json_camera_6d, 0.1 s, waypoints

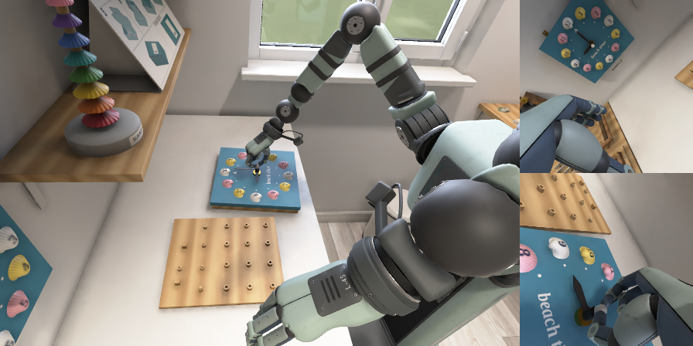R -12 -21 926, -7 74 66, -89 25 -37, 2, tips 15 28 90, 16 48 92, 5 37 53, -9 35 47. L 43 169 322, -6 74 67, 98 -8 18, 81, tips 13 10 103, 18 -89 104, 3 -89 105, -11 -90 102. Base. Camera 672, 7 -74 -67
{"right": {"position": [-0.012, -0.021, 0.926], "rotation": [0.441, 0.622, -0.647, -0.894, 0.246, -0.374], "gripper": 0.002, "thumb": [0.015, 0.028, 0.090], "index": [0.016, 0.048, 0.092], "middle": [0.005, 0.037, 0.053], "ring": [-0.009, 0.035, 0.047]}, "left": {"position": [0.043, 0.169, 0.322], "rotation": [-0.191, -0.668, 0.719, 0.979, -0.082, 0.184], "gripper": 0.081, "thumb": [0.013, 0.010, 0.103], "index": [0.018, -0.089, 0.104], "middle": [0.003, -0.089, 0.105], "ring": [-0.011, -0.090, 0.102]}, "base": [0.000, 0.000, 0.000]}

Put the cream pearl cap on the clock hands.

{"right": {"position": [-0.012, -0.019, 0.928], "rotation": [0.441, 0.628, -0.642, -0.895, 0.249, -0.371], "gripper": 0.000, "thumb": [0.017, 0.034, 0.088], "index": [0.017, 0.042, 0.089], "middle": [0.005, 0.037, 0.053], "ring": [-0.009, 0.035, 0.047]}, "left": {"position": [0.043, 0.169, 0.322], "rotation": [-0.191, -0.669, 0.718, 0.979, -0.081, 0.185], "gripper": 0.081, "thumb": [0.013, 0.010, 0.103], "index": [0.018, -0.089, 0.104], "middle": [0.003, -0.089, 0.105], "ring": [-0.011, -0.090, 0.102]}, "base": [0.000, 0.000, 0.000]}
